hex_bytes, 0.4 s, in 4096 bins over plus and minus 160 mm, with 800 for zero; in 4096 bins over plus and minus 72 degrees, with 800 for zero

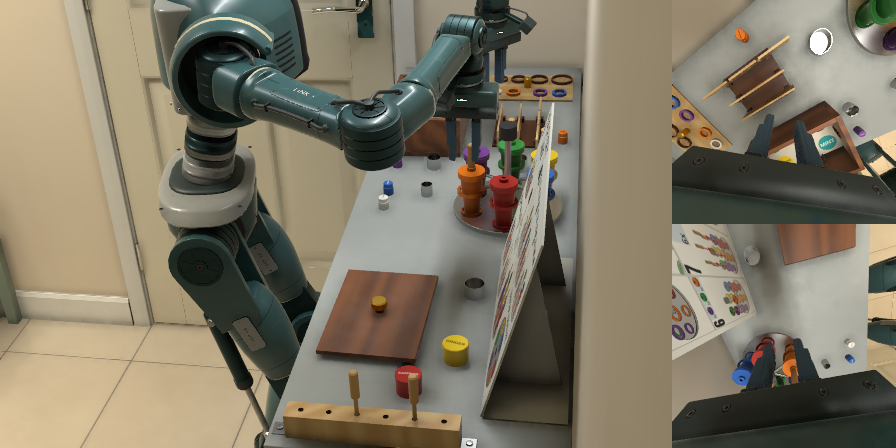R 153 824 1573, -1 100 -2, -97 0 23, 27. L 250 868 1967, 0 100 0, -84 0 -55, 29. Base. Camera 1009, -4 52 86, 100 8 0

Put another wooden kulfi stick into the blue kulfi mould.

D5B80488D7FE7EE80EC1E800800800800800800BD7800800800
